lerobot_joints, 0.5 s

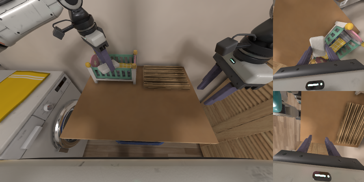R joints 109 66 -88 127 -74 100 -27, 351 -265 180, 5 0 -100, 100 -3 5, 60. L joints 94 36 -77 89 92 -93 7, 533 143 181, 14 -16 -98, 73 68 -1, 59. Torso joints 391. Base. Head 0 52. Camera 145 0 465, 62 0 -79, 0 -100 0
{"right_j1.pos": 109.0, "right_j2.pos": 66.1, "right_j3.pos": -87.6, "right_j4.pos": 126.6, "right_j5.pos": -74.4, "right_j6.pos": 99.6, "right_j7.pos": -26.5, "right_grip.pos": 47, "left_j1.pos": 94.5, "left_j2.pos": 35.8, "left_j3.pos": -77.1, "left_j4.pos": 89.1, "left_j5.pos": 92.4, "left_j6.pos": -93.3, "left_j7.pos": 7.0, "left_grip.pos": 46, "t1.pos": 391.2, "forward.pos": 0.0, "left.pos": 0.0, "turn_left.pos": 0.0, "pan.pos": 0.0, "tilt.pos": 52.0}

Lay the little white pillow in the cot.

{"right_j1.pos": 108.9, "right_j2.pos": 66.1, "right_j3.pos": -87.6, "right_j4.pos": 126.6, "right_j5.pos": -74.4, "right_j6.pos": 99.6, "right_j7.pos": -26.5, "right_grip.pos": 47, "left_j1.pos": 95.4, "left_j2.pos": 35.3, "left_j3.pos": -77.9, "left_j4.pos": 82.8, "left_j5.pos": 88.8, "left_j6.pos": -94.0, "left_j7.pos": 17.5, "left_grip.pos": 39, "t1.pos": 391.2, "forward.pos": 0.0, "left.pos": 0.0, "turn_left.pos": 0.0, "pan.pos": 0.0, "tilt.pos": 52.0}
